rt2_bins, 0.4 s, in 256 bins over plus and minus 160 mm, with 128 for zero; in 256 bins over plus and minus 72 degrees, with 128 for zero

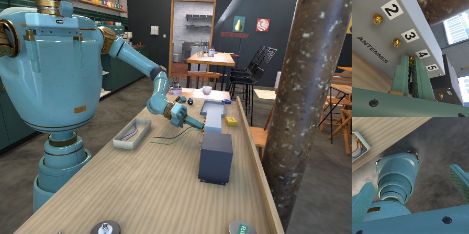R 384 -223 1161, 0 0 -100, 0 -100 0, 110. L 647 161 921, 97 3 -25, 21 -64 74, 7. Base. Camera 947 -591 1255, -45 82 -35, 87 50 5

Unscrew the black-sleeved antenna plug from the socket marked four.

0 128 128 128 128 128 128 0 128 128 128 110 122 128 203 128 128 128
